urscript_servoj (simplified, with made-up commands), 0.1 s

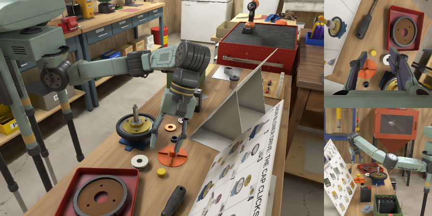R joints -10 99 71 64 69 103 17, 748 -297 140, -23 -28 -93, -95 -16 28, 57. Torso joints 610. Base. Camera 856 -794 570, -20 83 -53, 98 22 -2
servoj([-0.1742, 1.7221, 1.2454, 1.1106, 1.2114, 1.8025, 0.2982])
rq_move(133)
set_torso([0.610])
set_base([0.000, 0.000, 0.0000])

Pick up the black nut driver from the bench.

servoj([-0.0180, 1.6915, 1.2458, 0.8227, 1.2454, 1.7891, 0.6602])
